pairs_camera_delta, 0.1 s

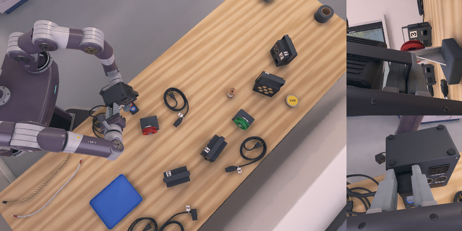R -265 -32 1023, -18 -72 67, 86 -45 -25, 25. L -228 -35 1146, 40 88 -25, 33 11 94, 7. Base. Camera 1215, -1 -25 -97

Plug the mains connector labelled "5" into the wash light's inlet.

R: position x=+1 y=+2 z=-1 rotation rx=-0.3 ry=+0.2 rz=+0.2 grip=-25 | L: position x=-1 y=-2 z=-1 rotation rx=-0.7 ry=+0.5 rz=+0.1 grip=-7 | base forward=+0 left=+0 turn_left=+0.0
